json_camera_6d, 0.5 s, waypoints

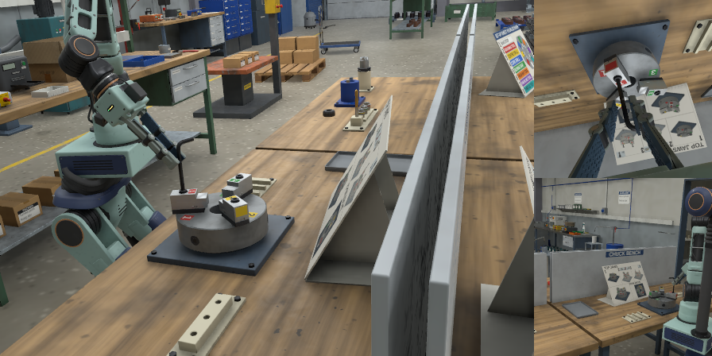R -202 -46 1110, 67 73 11, 23 -35 91, 24. Base. Camera 540, -7 -93 -35
{"arm": {"position": [-0.202, -0.046, 1.110], "rotation": [-0.705, 0.581, 0.407, 0.233, -0.353, 0.906], "gripper": 0.024}, "base": [0.000, 0.000, 0.000]}

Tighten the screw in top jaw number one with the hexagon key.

{"arm": {"position": [-0.216, -0.052, 1.112], "rotation": [-0.805, 0.452, 0.383, 0.232, -0.354, 0.906], "gripper": 0.024}, "base": [0.000, 0.000, 0.000]}
